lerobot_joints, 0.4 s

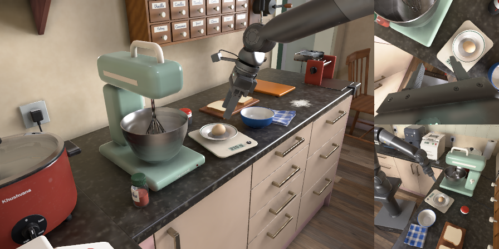R joints -5 9 -11 104 16 48 138, 613 -4 182, 35 15 -93, 47 -88 3, 65. Camera 275 722 510, 50 -75 -43, -84 -54 -4
{"j1.pos": -5.2, "j2.pos": 8.9, "j3.pos": -10.7, "j4.pos": 104.3, "j5.pos": 16.3, "j6.pos": 48.2, "j7.pos": 137.7, "grip.pos": 60}

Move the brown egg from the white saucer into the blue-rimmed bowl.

{"j1.pos": -5.6, "j2.pos": 9.4, "j3.pos": -13.3, "j4.pos": 108.5, "j5.pos": 17.0, "j6.pos": 36.2, "j7.pos": 149.5, "grip.pos": 59}
